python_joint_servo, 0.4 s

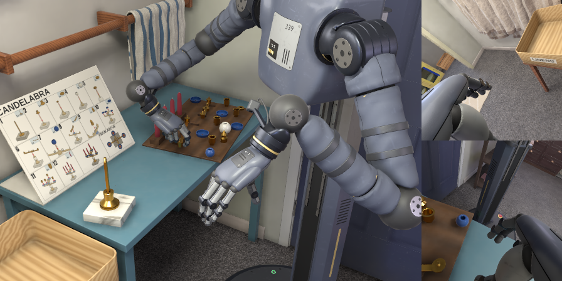R joints 4 55 -29 90 82 -98 -108, 263 -380 95, -23 -18 -96, -61 79 0, 62, tips 15 9 125, 23 85 126, 6 85 125, -10 40 66, -21 39 60. L joints -5 35 5 144 29 -98 25, 387 278 312, 0 0 -100, -100 0 0, 96, tips 15 12 123, 21 -106 124, 4 -106 125, -13 -107 122, -28 -104 102. Torso joints 848. Base. Camera 735 935 882, -36 -79 -49, -91 40 3
right.servo_j([0.076, 0.958, -0.510, 1.569, 1.427, -1.719, -1.879])
right.gripper.move(0.062)
right.move_thumb(0.015, 0.009, 0.125)
right.move_index(0.023, 0.085, 0.126)
right.move_middle(0.006, 0.085, 0.125)
right.move_ring(-0.010, 0.040, 0.066)
right.move_little(-0.021, 0.039, 0.060)
left.servo_j([-0.079, 0.605, 0.093, 2.510, 0.514, -1.703, 0.431])
left.gripper.move(0.096)
left.move_thumb(0.015, 0.012, 0.123)
left.move_index(0.021, -0.106, 0.124)
left.move_middle(0.004, -0.106, 0.125)
left.move_ring(-0.013, -0.107, 0.122)
left.move_little(-0.028, -0.104, 0.102)
torso.move(0.848)
base.move(0.000, 0.000, 0.000)

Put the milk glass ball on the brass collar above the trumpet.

right.servo_j([-0.289, 1.244, -0.512, 1.806, 1.392, -1.502, -2.127])
right.move_thumb(0.015, 0.009, 0.124)
right.move_index(0.023, 0.086, 0.126)
right.move_middle(0.006, 0.086, 0.125)
right.move_ring(-0.010, 0.040, 0.067)
